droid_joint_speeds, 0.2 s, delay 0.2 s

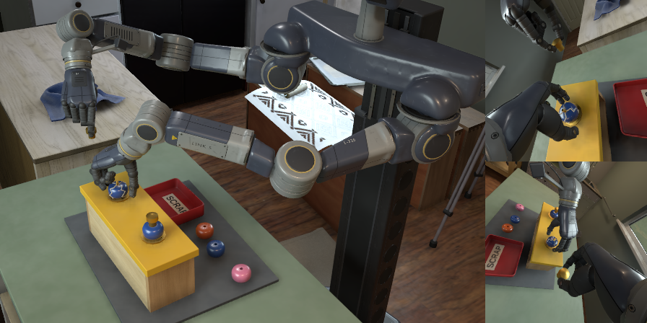R joints 55 92 -60 52 106 -96 -57, 556 -371 249, 0 0 -100, 49 87 0, 10, tips 15 30 124, 15 65 125, 7 45 63, -10 42 56, -22 42 51. L joints -22 87 -62 30 75 -66 -19, 575 -233 163, 0 0 -100, -40 92 0, 58, tips 15 -9 125, 24 -82 125, 6 -82 125, -10 -40 66, -21 -39 60. Torso joints 527. Base. Camera 1108 769 957, -56 -62 -54, -75 66 3

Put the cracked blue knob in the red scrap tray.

[0.00, 0.00, 0.00, 0.00, 0.00, 0.00, 0.00, 1.00, 0.000, 0.000, 0.000, 0.000, 0.000, 0.000, 0.000, 0.000, 0.000, 0.000, 0.000, 0.000, 0.000, 0.000, 0.000, 0.00, 0.00, 0.00, 0.00, 0.00, 0.00, 0.00, 0.54, 0.000, -0.010, 0.000, 0.000, 0.018, 0.000, 0.000, 0.017, 0.000, 0.000, 0.000, 0.000, 0.000, 0.000, 0.000, 0.000, 0.000, 0.000, 0.00]
